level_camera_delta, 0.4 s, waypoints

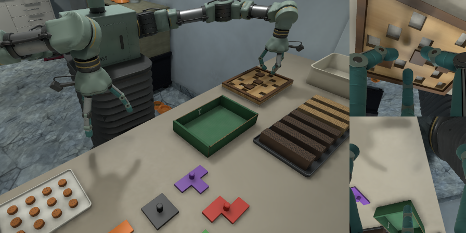R -220 392 517, 0 100 0, 16 0 99, 142, tips 0 -82 146, 71 41 146, -71 41 147. L 442 449 936, 0 100 0, 1 0 -100, 36, tips 0 30 145, 21 -12 144, -21 -12 143. Base. Camera 1364, 0 61 79, 100 1 0

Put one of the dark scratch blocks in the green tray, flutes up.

R501500500t500500500i500500500m500500500 L500501499500500500519t500506502i510494503m490494503 B500500500
